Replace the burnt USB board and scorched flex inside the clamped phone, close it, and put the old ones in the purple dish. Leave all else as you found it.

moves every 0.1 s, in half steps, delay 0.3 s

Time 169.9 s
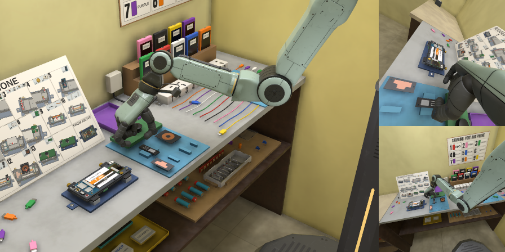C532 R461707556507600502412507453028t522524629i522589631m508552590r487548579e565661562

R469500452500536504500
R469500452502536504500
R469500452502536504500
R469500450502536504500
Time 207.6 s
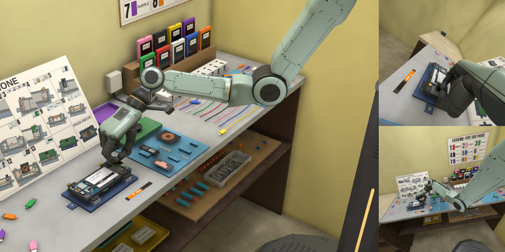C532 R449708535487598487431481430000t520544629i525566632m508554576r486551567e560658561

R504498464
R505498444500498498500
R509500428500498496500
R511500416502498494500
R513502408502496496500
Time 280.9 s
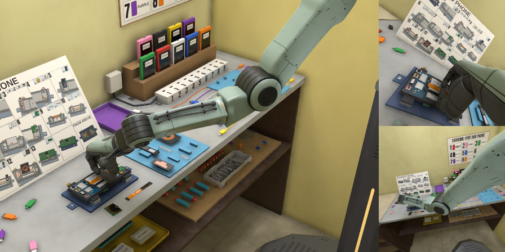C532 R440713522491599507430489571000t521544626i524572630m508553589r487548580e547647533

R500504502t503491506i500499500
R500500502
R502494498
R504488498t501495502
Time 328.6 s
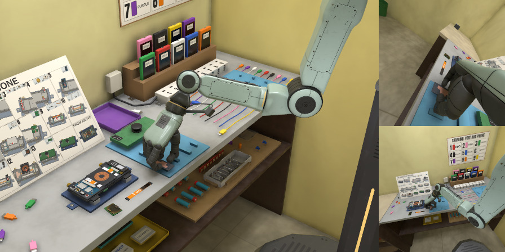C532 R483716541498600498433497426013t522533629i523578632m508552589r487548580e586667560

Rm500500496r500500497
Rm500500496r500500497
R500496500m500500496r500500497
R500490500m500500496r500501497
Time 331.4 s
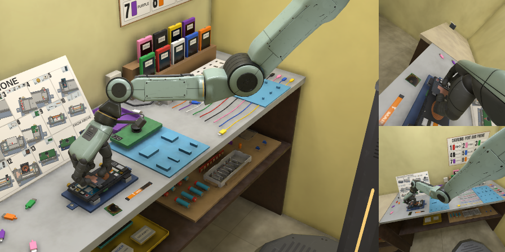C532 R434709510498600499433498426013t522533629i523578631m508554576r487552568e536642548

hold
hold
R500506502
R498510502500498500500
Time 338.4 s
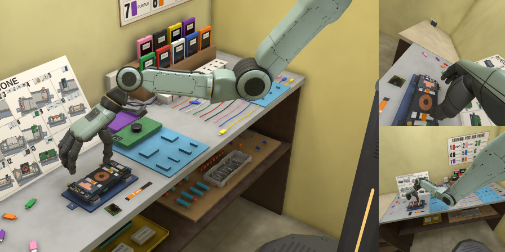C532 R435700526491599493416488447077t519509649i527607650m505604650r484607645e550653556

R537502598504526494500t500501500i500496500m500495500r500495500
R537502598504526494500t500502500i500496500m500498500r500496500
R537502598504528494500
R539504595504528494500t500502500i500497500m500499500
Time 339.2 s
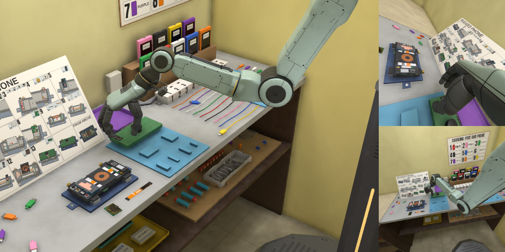C532 R452701569496600498401496487051t519521649i527591650m505591650r484591645e568662565

R512502536502510496500
R506500516
hold
hold
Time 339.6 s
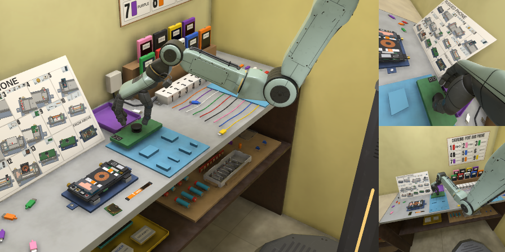C532 R458701584499600499400499503050t519522649i527590650m505591650r484591645e571662567

R498512498
R498522500502500500500
R500526500
R500524500
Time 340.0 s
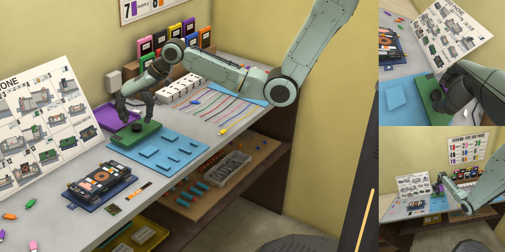C532 R459701585499600500400500504050t519522649i527591650m505591650r484591645e571662567

R500518500
R500512500
R500510500
R500508500
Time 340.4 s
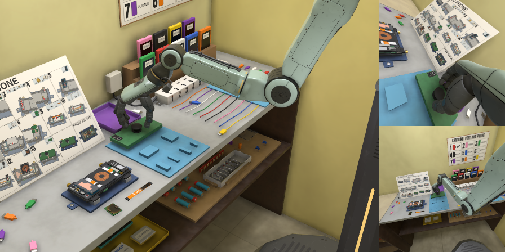C532 R458707585500600500400500504050t519522649i527591650m505591650r484591645e571663567

hold
hold
R500502500t500504500i500497500m500496500r500497500
Rt500506500i500495500m500495500r500495500
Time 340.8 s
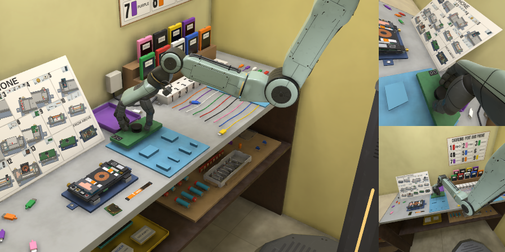C532 R458709585500600500400500504050t519522649i527591650m505591650r484591645e571663567

Rm500495500r500495500
R500502500t500505500i500495500m500495500r500495500
Rt500505500i500495500m500495500r500495500
Rt500505500i500495500m500495500r500495500
Rt500506500i500495500m500495500r500495500
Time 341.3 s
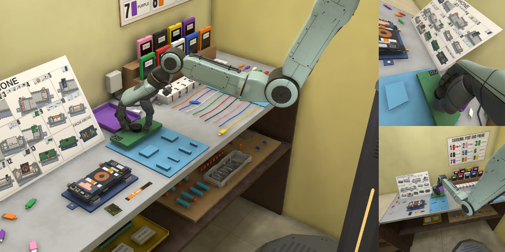C532 R459709585500600500400500504042t519525649i527586650m505586650r484586645e571663567

Rt500506500i500495500m500495500r500495500
Rt500507500i501500500m500495500r500495500
Rt500504499i500499500m500499500r500495500
Rt502519495i500490497m500496498
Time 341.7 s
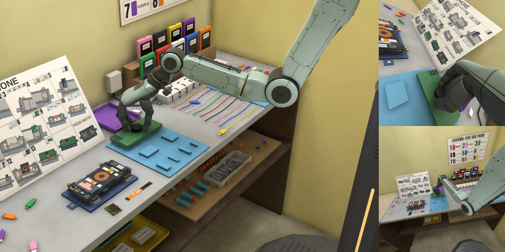C532 R459709585500600500400500504032t519529649i527580650m505580650r484580645e571663567

Rt504534488i499481494m501491496
Rt505544482i499475491m501487495
Rm501487494
Ri499474491m501485494r500498500
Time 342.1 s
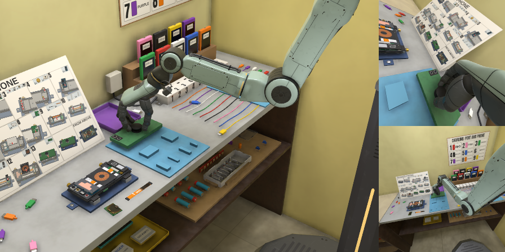C532 R459709585500600500400500504028t519531649i528579650m505579650r484574645e571663567

hold
hold
hold
R500498500
R500494500
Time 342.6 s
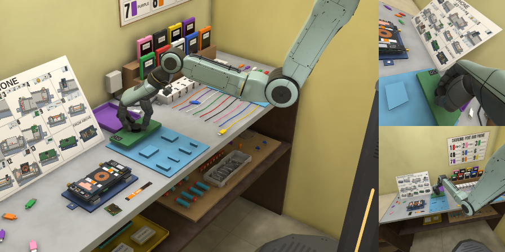C532 R458709585499600500400499504026t519534648i528579650m505579650r484572645e572663567

R500486500
R500478500
R500474500
R500472500
R498476500
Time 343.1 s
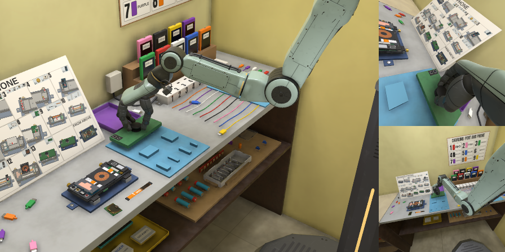C532 R459707585500600500400500504026t519534648i528579650m505579650r484572645e571663567

hold
R500498500
hold
R500498500
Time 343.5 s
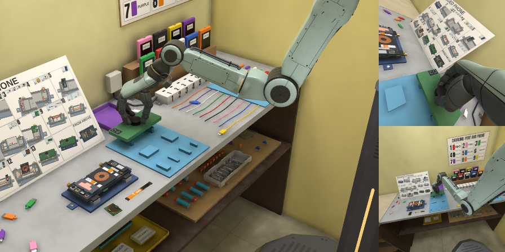C532 R458702585499600501400499504026t519534648i528579650m505579650r484572645e571662567

hold
R500500498
R496500484
R490500466t507541483
R483498444
R479498428500502500500
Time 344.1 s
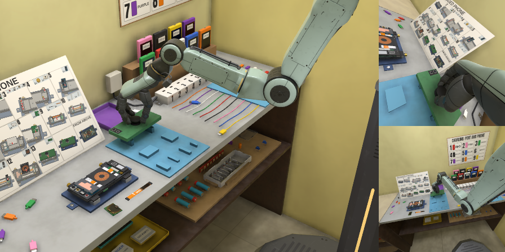C532 R458702584500600500400500504026t519534648i528579650m505579650r484572645e570662566

R477500416
R475500408
R473500406
R473500408
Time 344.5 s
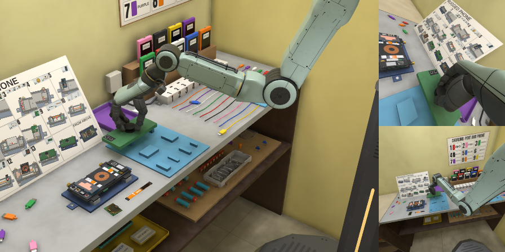C532 R454701568500600501400500505026t521534648i528579650m505578650r484572645e568662562

R475500408498502502500
R475498408
R475498406
R473498408
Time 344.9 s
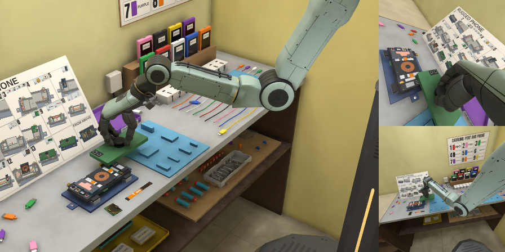C532 R448702548499600500400499506026t521534648i528579650m505578650r484572645e563660555

R475500416
R479500426
R485502444
R490502464t504541483i499473490
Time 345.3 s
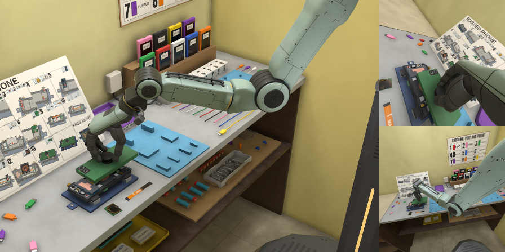C532 R442702530499600500400499506026t521534648i528579650m505578650r484572645e558657550

R496502482
hold
R500498500498500500500
hold
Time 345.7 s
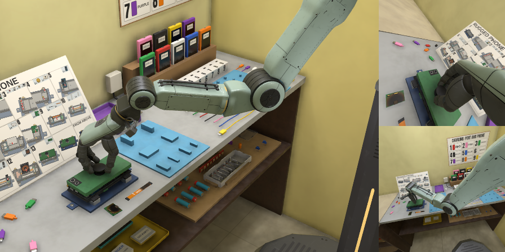C532 R439702518499600500400499506026t520534648i529579650m506578650r484572645e553653544

hold
R500502502
R500504504500496500500
hold
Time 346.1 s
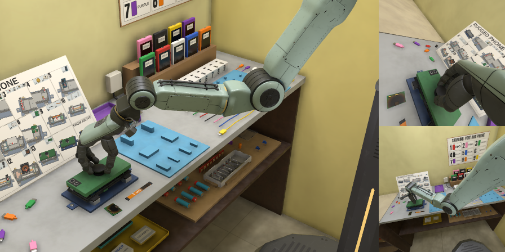C532 R439702518499600499400499506026t520534648i529579650m506578650r484572645e553653544

hold
hold
R500500498
R500502498
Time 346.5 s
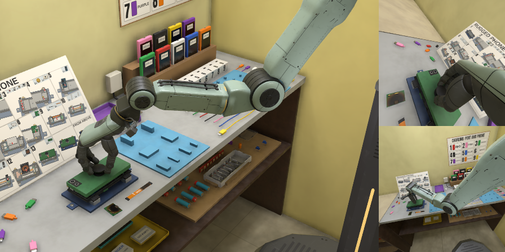C532 R439703519499600499400499504026t520534648i529579650m506578650r484572645e553653544

R500506500
R500508500
R500508500
R500506500
R500506500
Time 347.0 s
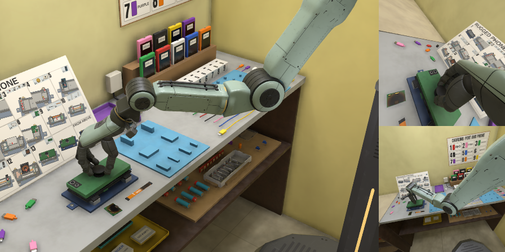C532 R439704519499600499400500504026t520534648i529579650m506578650r484572645e553653544

R500506500
R502504500
hold
R500500500
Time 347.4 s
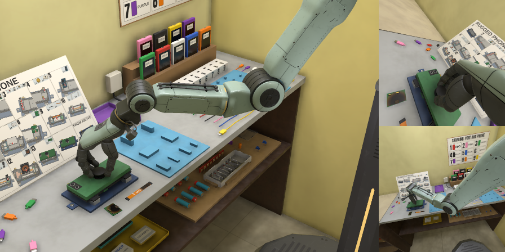C532 R439706518499600499400500504026t520534648i529578650m506578650r484572645e553653544

hold
Rt503532489i498480493m500489496
Rt501511497i499493498m500496498
Rt500499500i500501500m500501500
Rr500501500
Ri500501500m500501500r500502500
Rt500500499
Rt500498500i500503500m500502500r500504500
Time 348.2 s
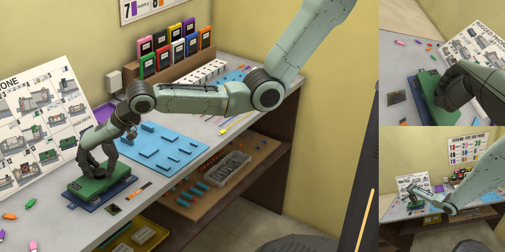C532 R439706518499600499400499504030t520531649i529580650m505580650r484572645e553654544

Rt500494500i500507500m500507500r500509500
Rt500490500i499511500m500511500r500512500
Rt500493500i499509500r500513500
Ri499503500m500503500
Ri499499500m500499500
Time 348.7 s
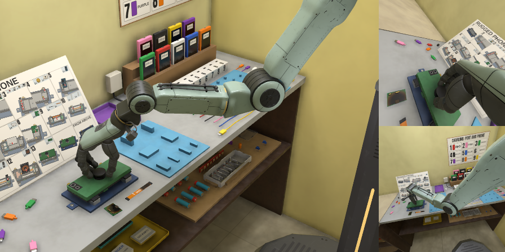C532 R439706518499600499400499504039t520527649i529585650m505585650r484580645e553654544

R500502500t500501500
R500506500
R500512500
R502518502
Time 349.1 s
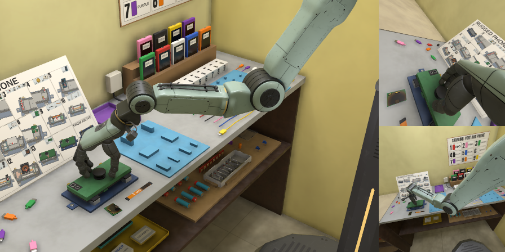C532 R439706518499600499400499504049t520522648i527590650m505590650r484590645e553654544

R502522502
R502528502
R502534502
Rt500503500
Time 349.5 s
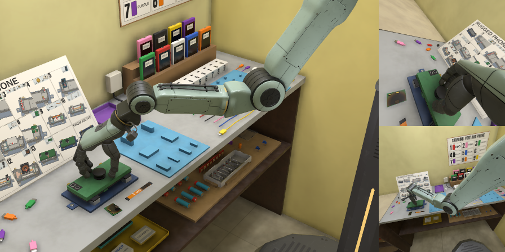C532 R439706518499600499400499504049t520521648i527590650m505589650r484591645e553653544

Rm500501500
Rt500504501i500501500
Rt500505501
R504524500
R504516502t500505500
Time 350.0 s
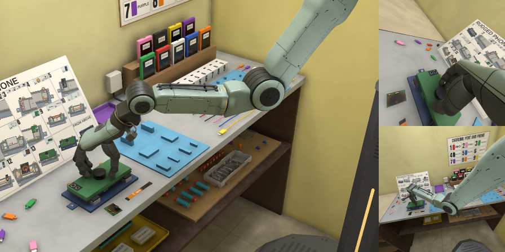C532 R439706518499600498400499504049t519520648i527589650m505589650r484591645e552653544

R502506502i501500500
R502496502
R502482500
R500468500t500499500
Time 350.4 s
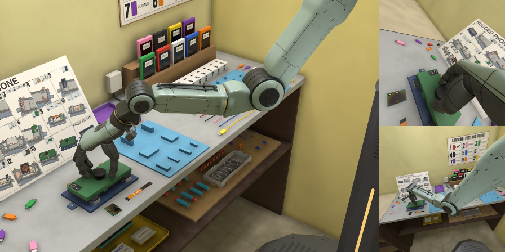C532 R439706518500600499400500504049t519522649i527590650m505590650r484591645e552653544

R500462500t500498500i499500500
R500466500t500497500
R500480500
hold
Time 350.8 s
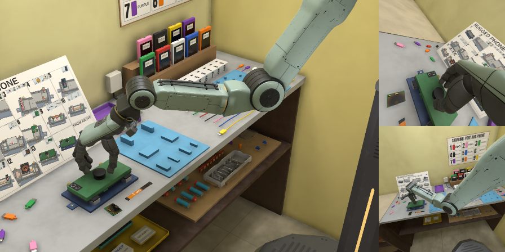C532 R439701519499600499400499504046t519525649i528590650m505590650r484591645e553653544

hold
hold
Rt500496500i499505501m500495498r500499500
Rt500486501i497516502m501477485r500483493
Rt500474501i495526501m501468465r501467475
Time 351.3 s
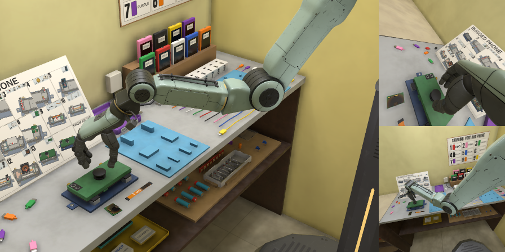C532 R439698519499600499400499504048t519523649i527590650m505590650r484591645e552653544

Rt500470498i494525498m502471449r503461447
Rt501479497i496518496r502477450
Rm501496482r502492467
Rm501499493r500501487
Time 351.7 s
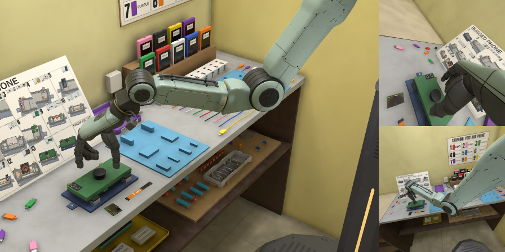C532 R439698519499600499400499504070t519497650i522617651m506556613r485555617e552653544

Rm500500494r500500493
hold
Rt499506501i499498500m500500498
R504502500t499509501i499494501r500500499
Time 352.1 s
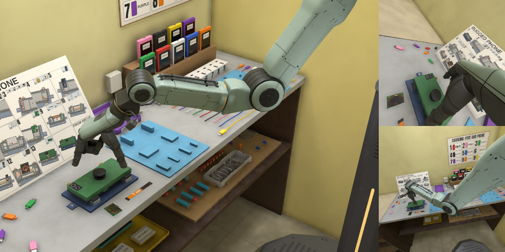C532 R439698519499600499400499504081t520487648i520622649m508552592r486549582e552653544

R510502502t500512501i500492500
R514504502500506500500t500511500i500494499
R514504502500512502500t500511500i500496498
R518504504500514502500t500510500i500495499
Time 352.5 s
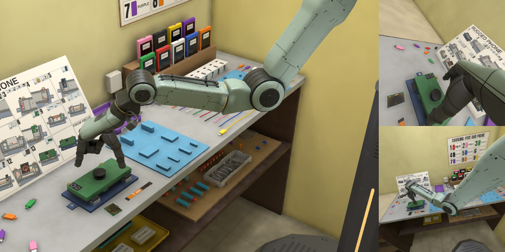C532 R440698519499600499400499504067t519497649i519614652m508552590r486548580e553654544

R520506504500514500500t500509497i500492500
R522506504502514500500t501510490i500490496
R526508504502516500500t501511484i500489490
R528508504500516500500t501508486i501490485
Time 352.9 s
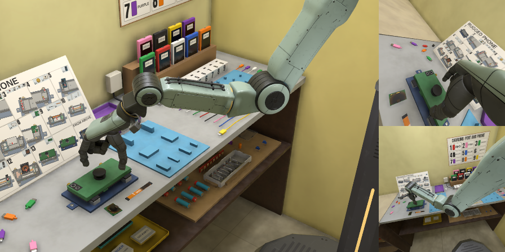C532 R444699519498600499401498514050t520510648i520606650m508552590r486548580e557656544

R528506504500514500500t501506489i502491485
R532508508502514500500t501506495i502492491
R532508508502514500500t501508497i502491496
R534510506502514500500t500510499i501491499
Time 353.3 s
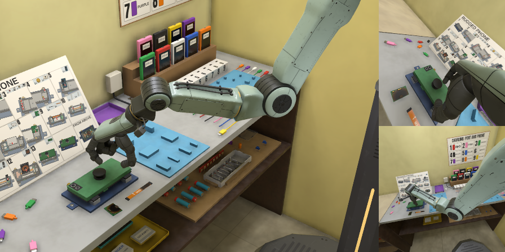C532 R450701520498600500403498526030t521522631i521591634m508552590r486548580e562658544

R534510504502516500500t500507500i501490500
R534510506500516500500i500495500
R532510506500514500500t501505500i501495500
R532510506502514500500t501498499i501498499
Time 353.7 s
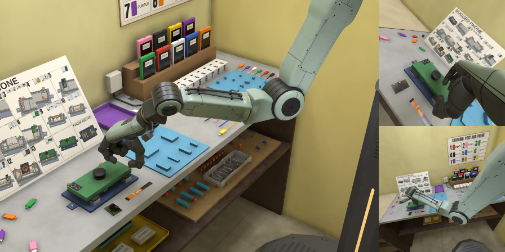C532 R458703522497600501407497537015t522532629i523579631m508552590r486548580e568661544

R532512506502516500500t501504497i502490496m500500498r500500498
R532514506500516500500t500499500i500499500m500501500r501500500
R532516506500514500500t499503501m500500501r500500501
R528516504502514500500t499500501i499502501m500500501r500500501
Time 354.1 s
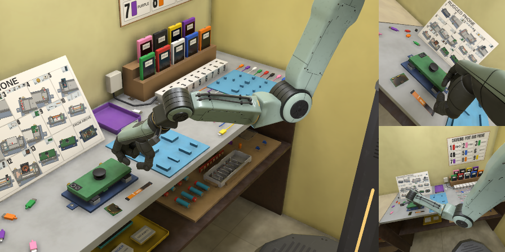C532 R465705523497600502412496548009t523534628i524574629m508552589r486548579e574663545

R526518504502514500500t501509497i501491497m500500498r500500498
R520520504500514500500t501500500i500501500m500501500r500500499
R516522504500516500500t500501500i500501500m500500501
R512522502502516500500t499498502i499505502r500500501
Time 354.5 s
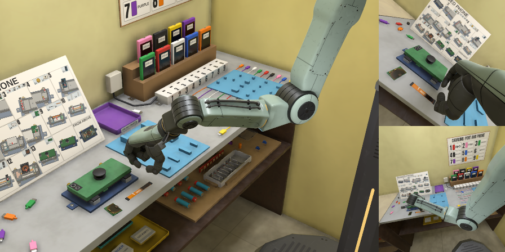C532 R471709524496600503418495557005t522538628i524571629m508552589r487548579e578664545

R508520500502514500500
R504518500500510500500
R500516500500508500500i500501500
R500514500
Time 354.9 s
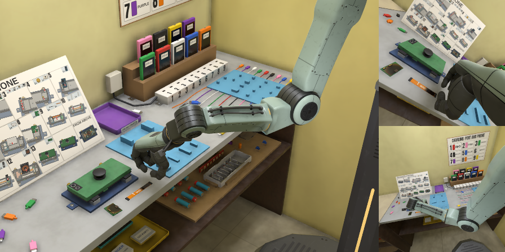C532 R474713525496600504426495567005t522539629i524573630m508552590r487548579e578664544

R500512500
R500508500
hold
hold
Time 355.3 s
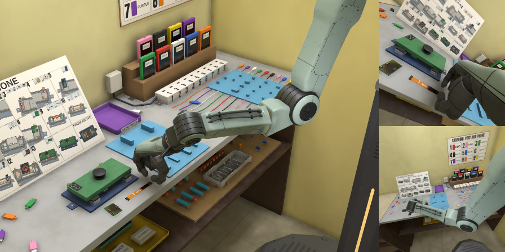C532 R474717525497600504428495569006t522538629i524574630m508552590r487548579e578664544

R500508502
R500514502
R500514502
R500512500
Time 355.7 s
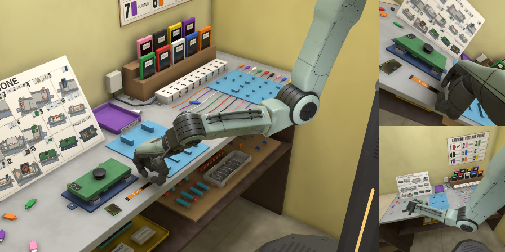C532 R474718525496600504428495569006t522539629i524574630m508552590r487548579e578664544

R500510500
R500508500
R500506500498502500500
hold
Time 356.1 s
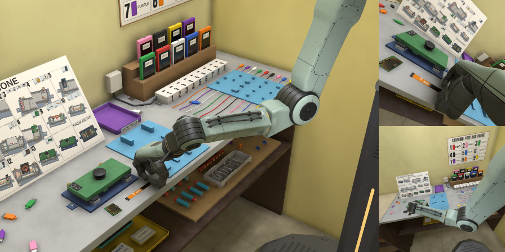C532 R474720525497600504428495569006t522539629i524574630m508552590r487548579e578664544

R500502500500500500500t501500500
Rt501501500i500499500
Rt500504500i500495500
hold
Ri500495500
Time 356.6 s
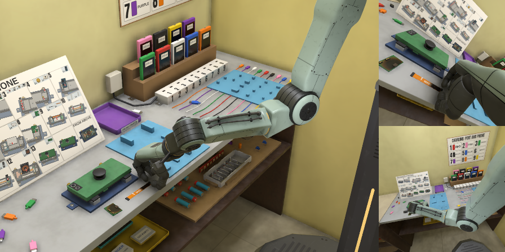C532 R474721525496600503428495570005t522539628i524574630m508552590r487548579e578664544

Rt500503500i500496500
Ri500496500
Rt501500499i500499499m500500499
Rt501502498i501497498m500500497r500500498
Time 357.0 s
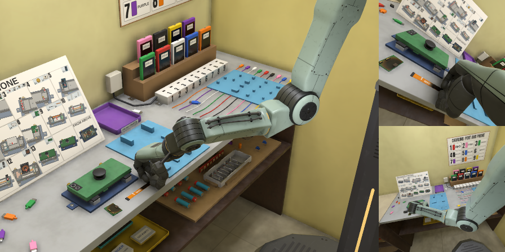C532 R474721525496600503428495570000t522542629i524569631m508552590r487548579e578664544

Rt501504497i501495497m500499496r500500496
Rm500500496
R500500500t501505498m500500496r500500496
R500496500m500500496r500500497
R500490500m500500496r500500497
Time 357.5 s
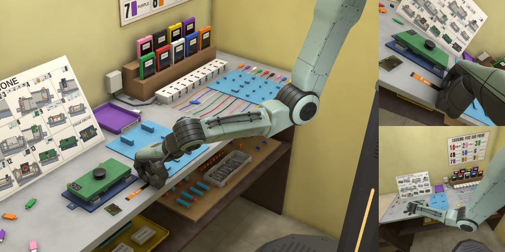C532 R474721525496600503428495570000t522542628i525569630m508552586r487548577e578664544

R500484500t501506498i501494498m500500496r500501497
R500480500
R500478500m500500496r500501497
R500480500
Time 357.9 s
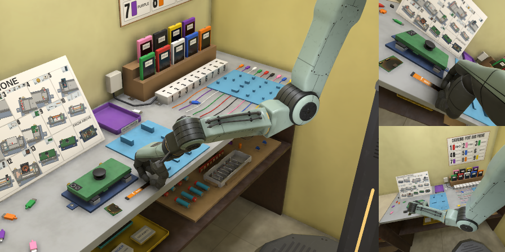C532 R474720525496600503428495570000t522542628i525568630m508552581r487548573e578664544

R500488500m500501497r500501497
hold
hold
R498482504m500501500r499502499
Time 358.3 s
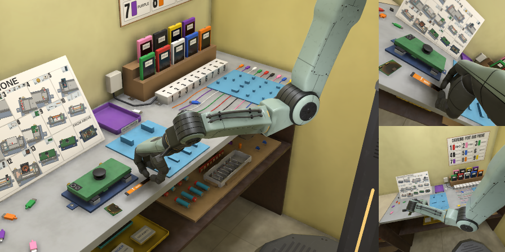C532 R474715525496600503428495570000t522542629i525568631m508552577r487550569e578664544

R496464512500498500500
R491462538500496500500
R485470568500496500500
R479482588500496500500
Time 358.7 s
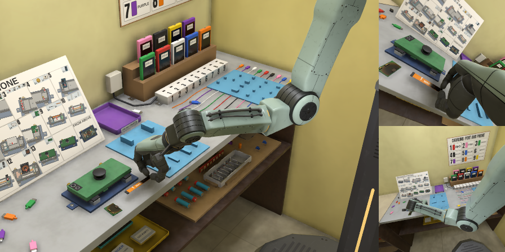C532 R474713525496600503428495569000t522542629i525568631m508554576r486552567e578664544

R477494596500496500500
R477500598502496500500
R477500598502496500500
R477500598502496500500
